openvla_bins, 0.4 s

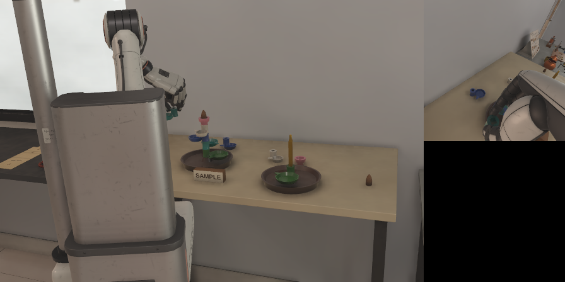R -146 -131 1821, 7 77 64, 100 -3 -8, 8, tips 21 45 176, 22 85 178, 10 63 89, -14 60 80, -31 59 72. Camera 668, -6 -94 -32

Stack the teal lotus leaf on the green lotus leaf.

145 85 98 124 73 109 0 128 128 128 128 128 128 128 129 127 128 129 127 128 128 128
